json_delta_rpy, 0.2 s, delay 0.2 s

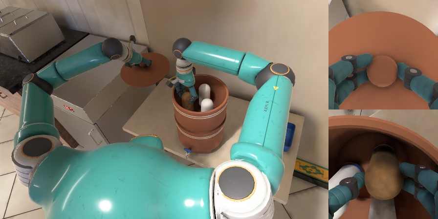R 479 -55 324, 0 -1 -100, 69 73 0, 41, tips 0 -30 145, 12 28 146, -12 29 146. L 591 156 412, 66 -11 -74, -17 -99 -1, 27, tips 0 23 145, 12 -21 145, -12 -22 146. Base. Camera -101 -178 932, 61 25 -75, 22 -96 -14

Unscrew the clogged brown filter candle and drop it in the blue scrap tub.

{"right": {"position": {"x": 0.1, "y": -1.0, "z": 0.1}, "rotation": {"roll": 0.2, "pitch": 0.6, "yaw": 25.4}, "grip": 0.21}, "left": {"grip": 0.10}}
